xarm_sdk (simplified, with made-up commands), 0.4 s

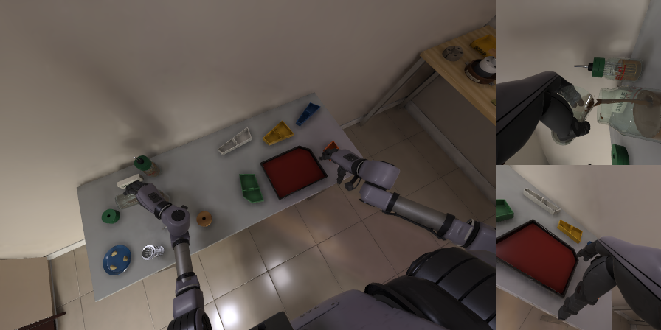R 315 -443 147, 0 0 -100, 100 0 0, 96, tips 15 -12 123, 26 105 124, 5 106 125, -16 106 122, -40 102 103. L 545 288 138, 40 77 -49, -86 14 -48, 34, tips 15 -19 123, 22 -65 124, 5 -72 125, -13 -77 121, -33 -71 109. Base. Camera 211 -24 895, 33 -15 -93, -43 -90 0
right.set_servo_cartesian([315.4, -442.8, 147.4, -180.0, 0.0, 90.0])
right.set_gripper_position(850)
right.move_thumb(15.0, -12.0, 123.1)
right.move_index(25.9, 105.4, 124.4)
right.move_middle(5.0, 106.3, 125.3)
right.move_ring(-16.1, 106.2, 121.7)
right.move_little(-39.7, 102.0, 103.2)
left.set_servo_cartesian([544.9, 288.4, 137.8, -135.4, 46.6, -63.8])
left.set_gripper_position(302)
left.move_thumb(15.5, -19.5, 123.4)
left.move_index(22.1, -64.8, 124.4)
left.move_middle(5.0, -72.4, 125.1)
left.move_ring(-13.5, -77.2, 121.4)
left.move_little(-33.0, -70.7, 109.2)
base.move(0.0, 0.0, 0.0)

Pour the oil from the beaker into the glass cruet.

right.set_servo_cartesian([315.5, -442.7, 147.4, -180.0, 0.0, 90.0])
left.set_servo_cartesian([545.3, 286.0, 140.8, -131.8, 51.2, -61.1])
left.set_gripper_position(170)
left.move_thumb(18.2, -54.1, 112.5)
left.move_index(20.1, -46.8, 118.5)
left.move_middle(5.0, -61.5, 121.9)
left.move_ring(-13.5, -73.4, 120.8)
left.move_little(-33.0, -68.4, 109.1)
base.move(0.1, 0.2, 0.0)
